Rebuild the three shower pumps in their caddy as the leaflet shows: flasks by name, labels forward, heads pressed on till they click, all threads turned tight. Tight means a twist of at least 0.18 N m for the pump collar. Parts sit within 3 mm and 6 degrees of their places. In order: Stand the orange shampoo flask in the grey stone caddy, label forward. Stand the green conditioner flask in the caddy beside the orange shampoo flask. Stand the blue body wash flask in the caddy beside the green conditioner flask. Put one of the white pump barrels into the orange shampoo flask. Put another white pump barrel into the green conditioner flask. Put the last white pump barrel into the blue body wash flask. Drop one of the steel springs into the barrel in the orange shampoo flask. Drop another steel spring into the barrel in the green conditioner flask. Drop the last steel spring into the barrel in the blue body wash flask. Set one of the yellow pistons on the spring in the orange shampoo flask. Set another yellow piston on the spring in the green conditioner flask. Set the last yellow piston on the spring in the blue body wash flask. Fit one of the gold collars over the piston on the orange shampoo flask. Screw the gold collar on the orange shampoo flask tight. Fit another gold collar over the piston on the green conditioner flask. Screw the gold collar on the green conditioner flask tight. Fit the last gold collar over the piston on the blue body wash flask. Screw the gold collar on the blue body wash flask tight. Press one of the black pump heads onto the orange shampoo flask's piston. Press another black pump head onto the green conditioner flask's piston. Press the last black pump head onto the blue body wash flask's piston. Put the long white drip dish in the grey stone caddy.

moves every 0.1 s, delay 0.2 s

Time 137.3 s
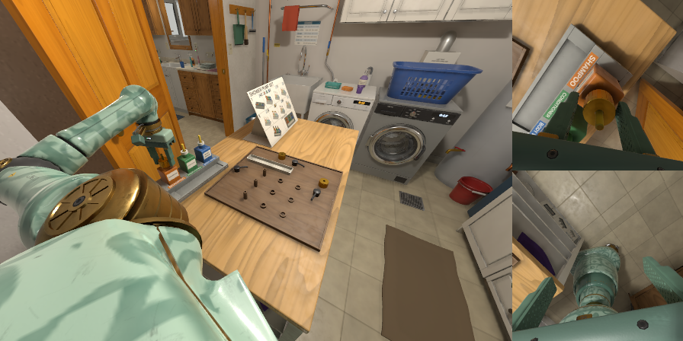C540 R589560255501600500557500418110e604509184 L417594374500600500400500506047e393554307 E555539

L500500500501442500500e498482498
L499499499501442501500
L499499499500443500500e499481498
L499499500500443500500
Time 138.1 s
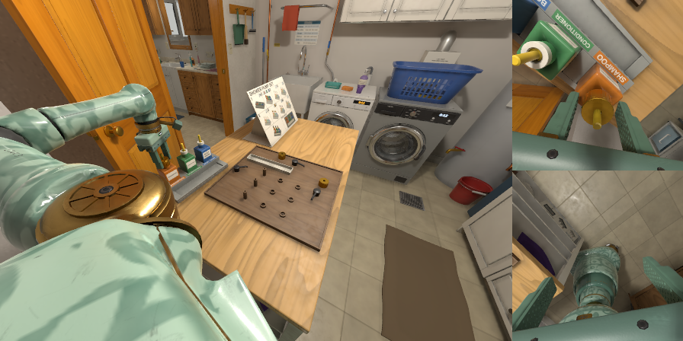C540 R589560255501600500557500418110e603509184 L417593374500600500503500400047e391537306 E555539

L500500500500442500500e504481502
L500499500501442500500
L500499500501442500500e505480501
L499499499501443500500
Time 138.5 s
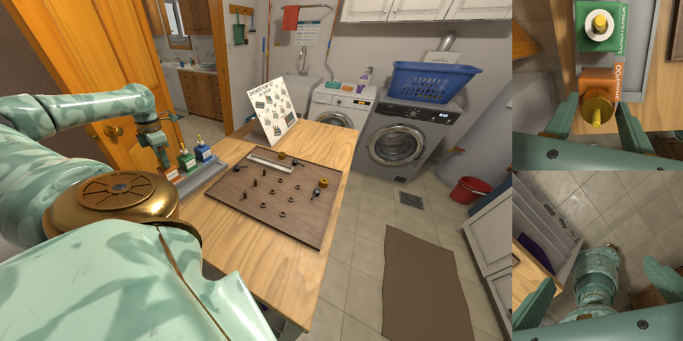C540 R589560255501600500557500418110e603509184 L417593374500600500575500434047e393529306 E555539

L499499499501443499500e507480502
L500499500501442499500
L500499500500442500500e509481504
L500499500500442500500
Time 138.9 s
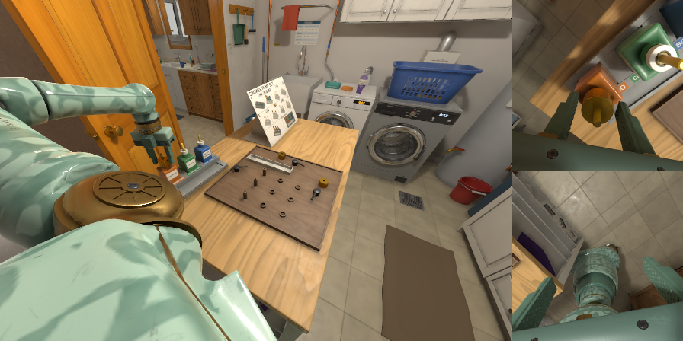C540 R589560255501600500557500418110e603509184 L417593374500600500599500511047e395520307 E555539

L500499500501442500500
L499499499501455500500
L500499499500477500500
hold
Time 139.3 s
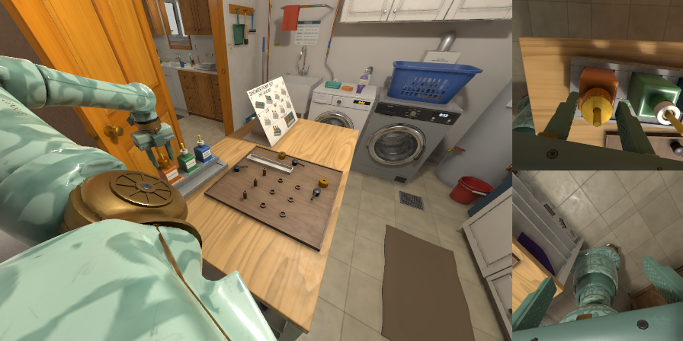C540 R589560255501600500557500418110e603509184 L417593374500600500558500581047e400511309 E555539

L500500500
L499500500501501500486
hold
hold
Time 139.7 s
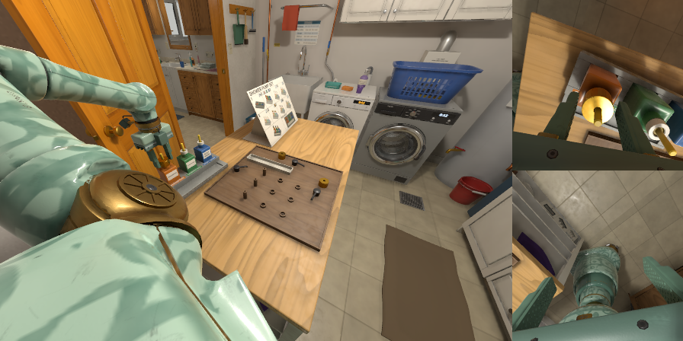C540 R589560255501600500557500418110e603509184 L417593374500600500540500592047e402508310 E555539

hold
L500500499499512500500e494508498
L500500499499535500500
L500500499499552500500
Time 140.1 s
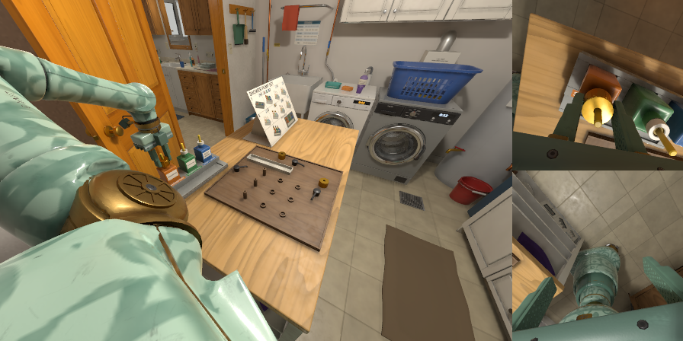C540 R589560255501600500557500418110e603509184 L417593374500600500541500591035e401508309 E555539

L500501499499558500500e489522495
L500501499499558500500
L500501500499558500500e491523498
L500501500499558500500
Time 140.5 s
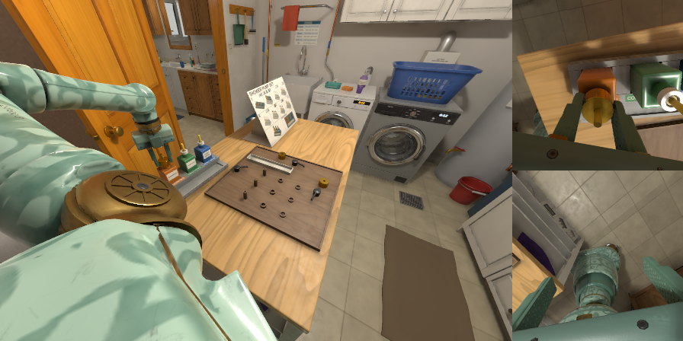C540 R589560255501600500557500418110e603509184 L417593374500600500587500550035e397516308 E555539

L500501499499558500500e493523499
L500501499499558500500
L500502499499558500500e495522499
L500502499499558500500
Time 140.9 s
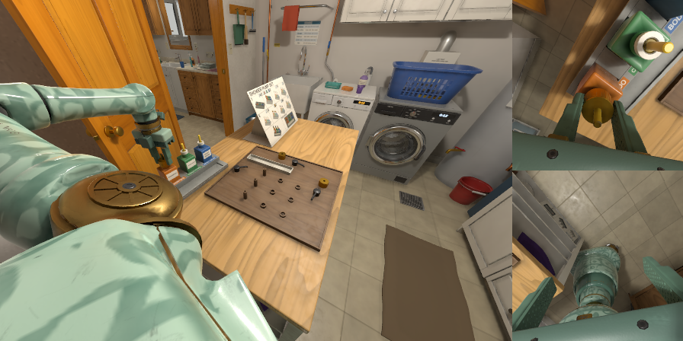C540 R589560255501600500557500418110e603509184 L417593374500600500595500469035e394525307 E555539

L501502499499558500500e497522500
L501502499499558500500
L501502499499559499500e498522500
L501502499499559499500
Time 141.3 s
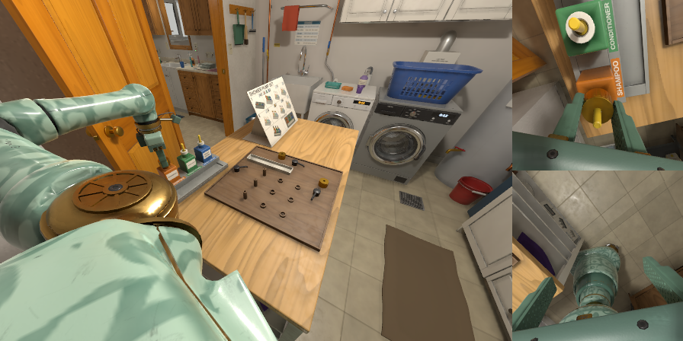C540 R589560255501600500557500418110e603509184 L417593374500600501542501409035e392533306 E555539

L501503499499558500500e500522502
L501503499499558500500
L501503499499559500500e502521503
L501503500499559499500e502523501
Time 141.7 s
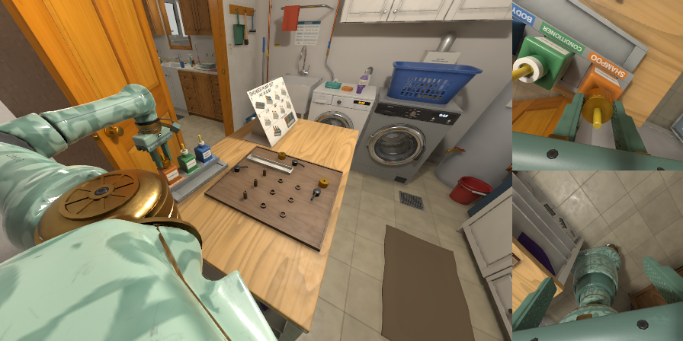C540 R589560255501600500557500418110e604509184 L417594374500600501460501408035e391542306 E555539

L501503500499559499500
L501503500499558499500e503520502
L501503499499558500500e503521503
L501503499499558500500
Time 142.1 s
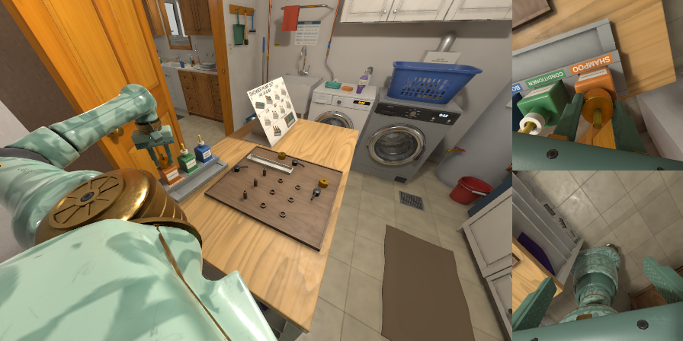C540 R589560255501600500557500418110e603509184 L417593375500600500405500469035e392550307 E555539

L501503499499558499500e506524502
L501504500499558499500
L502504500499558499500
L502504499499546499500e506516503
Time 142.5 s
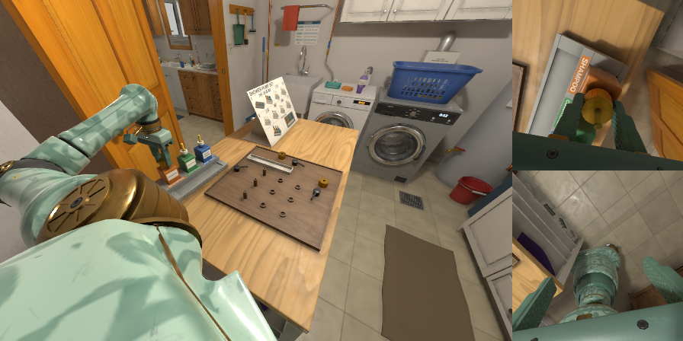C540 R589560255501600500557500418110e603509184 L417593374499600500413499549035e394558308 E555539

L501503500499524499500
L501503500
hold
hold
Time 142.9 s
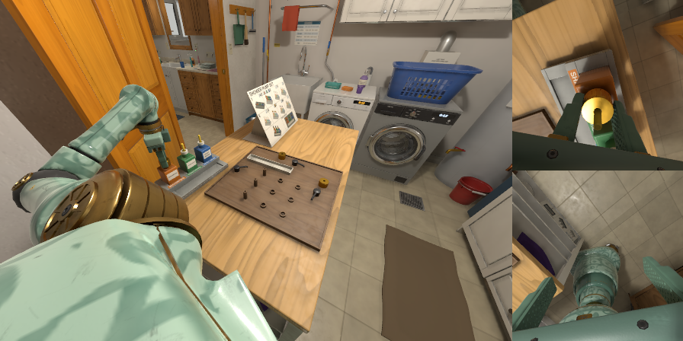C540 R589560255501600500557500418110e603509184 L417593374499600500458499591035e396564310 E555539

L501503499500499499512
hold
hold
hold
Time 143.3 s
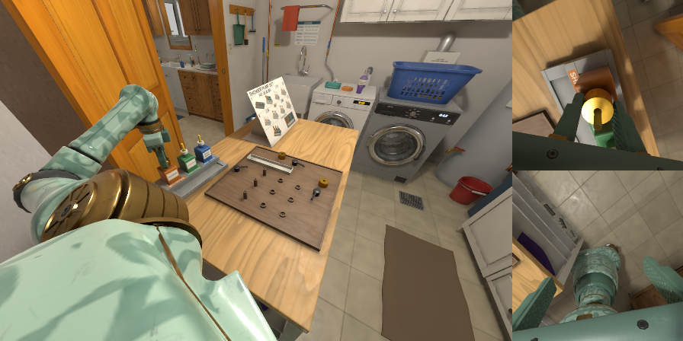C540 R589560255501600500557500418110e603509184 L417593374500600501459499591035e396564310 E555539

hold
hold
hold
hold
L500500499500488500500
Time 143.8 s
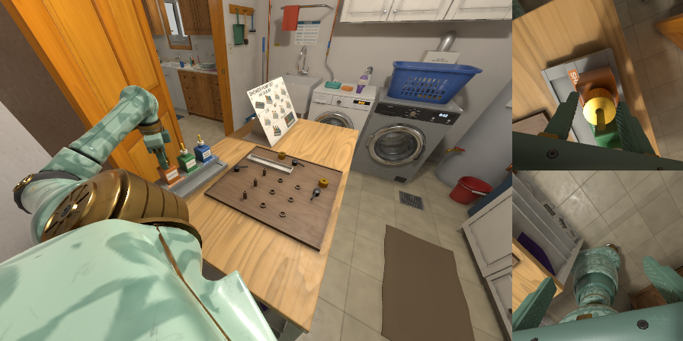C540 R589560255501600500557500418110e603509184 L417594374500600500458500591047e396564309 E555539

L500500500500465500500e496490498
L500499500500448500500
L499499500500442500500e493480496
L499499499500442500500
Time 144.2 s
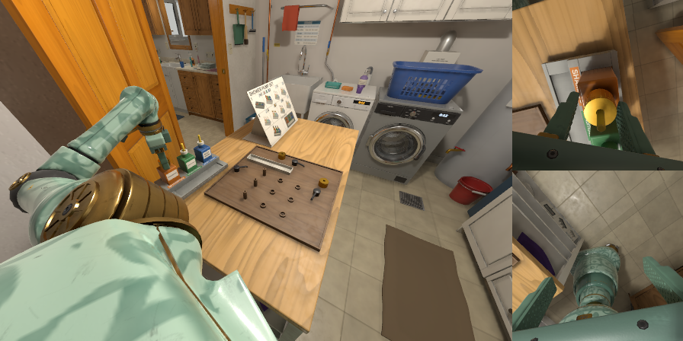C540 R589560255501600500557500418110e603509184 L417594374500600500440500580047e395562309 E555539

L499499500501442500500e495481497
L500499500501442501500e496483497
L500499499500442500500
L500499499500442500500e497480498
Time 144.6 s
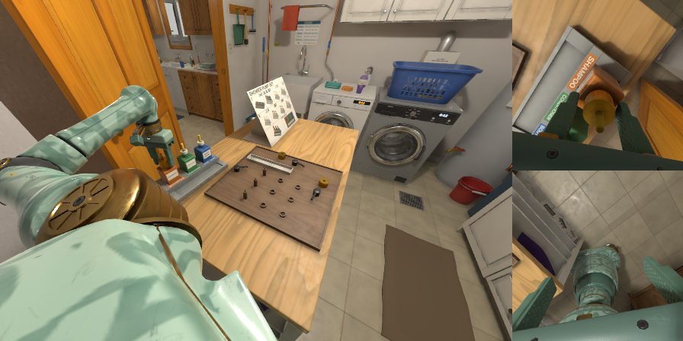C540 R589560255501600500557500418110e603509184 L417594374500600500400500510047e393554307 E555539

L499499500501442500500
L499500500501442500500e498482497
L499499500500442500500e499483498
L500499500500442500500
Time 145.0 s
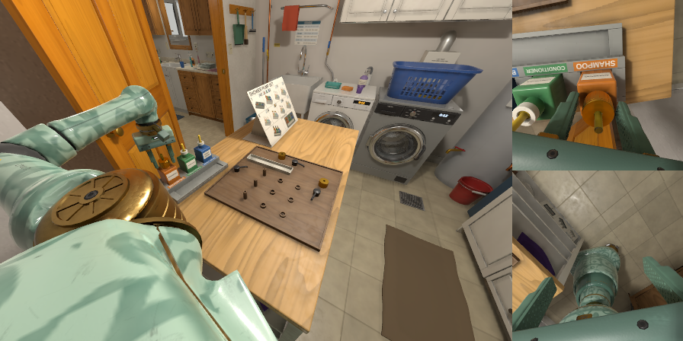C540 R589560255501600500557500418110e603509184 L417594374500600500426500432047e391546307 E555539

L500499500500442500500e501481501
L500499499501442500500
L500499499501441500500e502480500
L500499499500442500500
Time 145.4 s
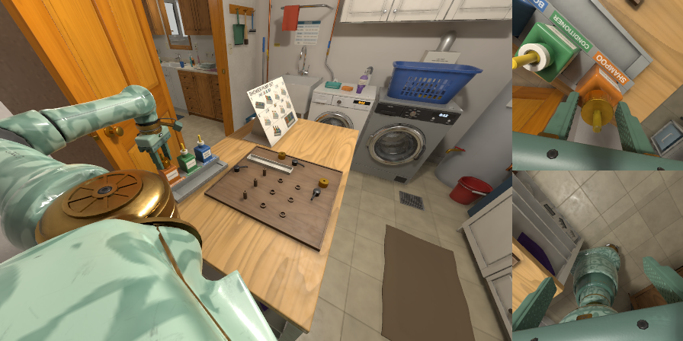C540 R589560255501600500557500418110e603509184 L417594374500600500500500400047e391538306 E555539

L500499500500442500500e504481502
L499500500500442500500
L499499500501442500500e504481500
L499499499501442500500
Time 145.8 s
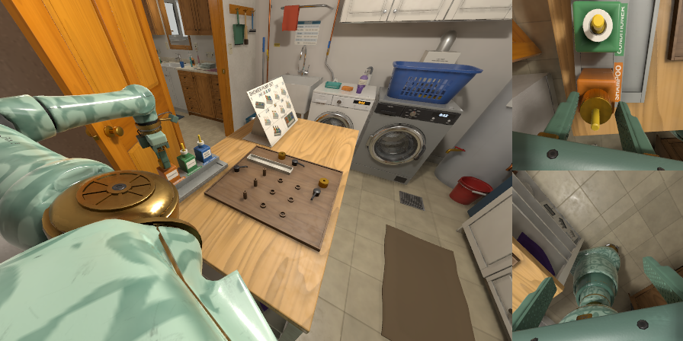C540 R589560255501600500557500418110e603509184 L417594374500600500574500433047e393529307 E555539

L500499499501442500500e506480501
L500499500500441500500
L500499500500442500500
L500499500501442500500e510480504
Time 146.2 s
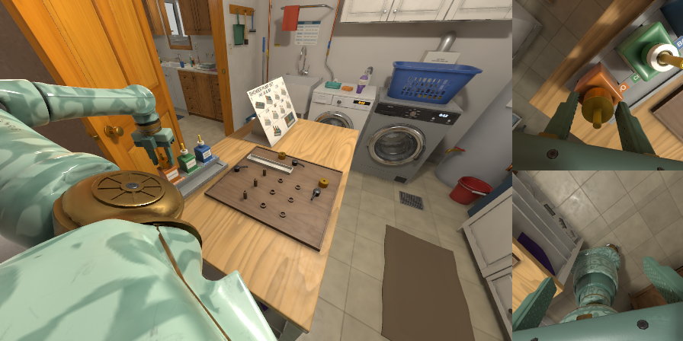C540 R589560255501600500557500418110e603509184 L417594374500600500599500511047e395521307 E555539

L500499500501442500500
L500499500501454499500
L499499499501477500500
L500500499500494500500
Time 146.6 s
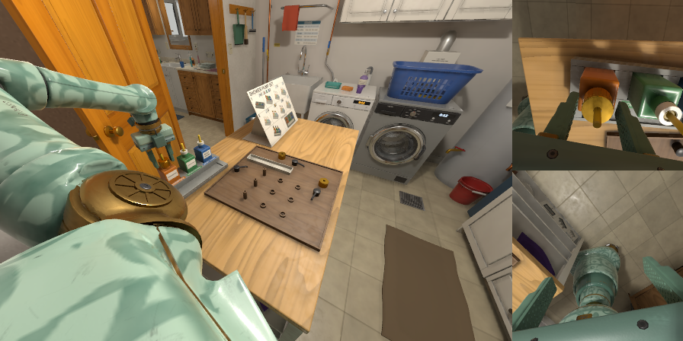C540 R589560255501600500557500418110e603509184 L417594374500600500559500581047e399512309 E555539

hold
L500500500500500500484
hold
hold
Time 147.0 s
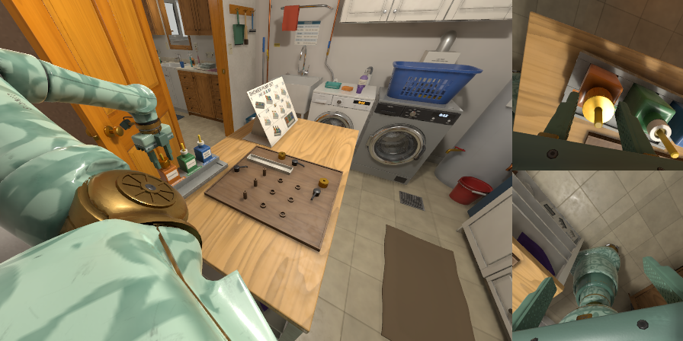C540 R589560255501600500557500418110e603509184 L418594374500600500541500591047e401509310 E555539

hold
L499499499500513500494
L499500499500535500500e490515496
L500500500499552500500
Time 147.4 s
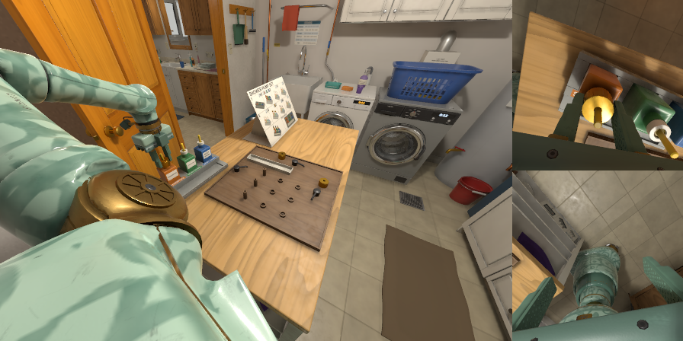C540 R589560255501600500557500418110e603509184 L417594374500600500541500591035e401509310 E555539

L500500500499557500500e489523496
L500500500499558500500
L500500499500558500500
L500501499500558500500e491522497
